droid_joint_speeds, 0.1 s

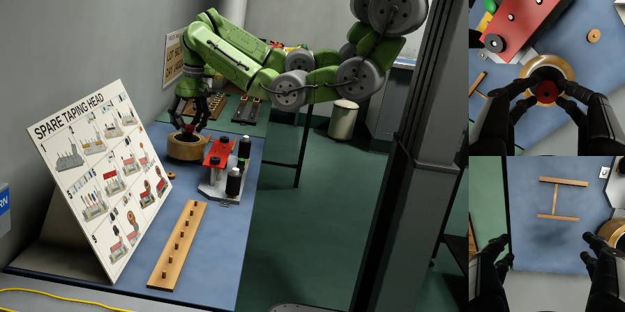R joints 0 4 60 50 119 149 22, 554 -197 130, 0 0 -100, -13 99 0, 116, tips 19 -67 147, 18 66 147, -18 66 147, -18 -66 147. L joints -21 17 39 56 122 145 7, 554 13 105, 0 0 -100, 73 69 0, 31, tips 18 23 146, 18 -23 147, -18 -24 147, -18 23 147. Torso joints 779. Base. Camera 321 1301 525, 6 -93 -35, -99 -12 13

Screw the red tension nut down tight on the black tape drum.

[0.00, 0.00, 0.00, 0.00, 0.00, 0.00, 0.00, 0.08, 0.000, 0.000, 0.000, 0.000, 0.000, 0.000, 0.000, 0.000, 0.000, 0.000, 0.000, 0.000, 0.02, 0.11, -0.34, 0.33, -0.14, 0.20, 1.84, 0.76, 0.000, 0.000, 0.000, 0.000, 0.000, 0.000, 0.000, 0.000, 0.000, 0.000, 0.000, 0.000, 0.000, 0.000, 0.000, 0.00]
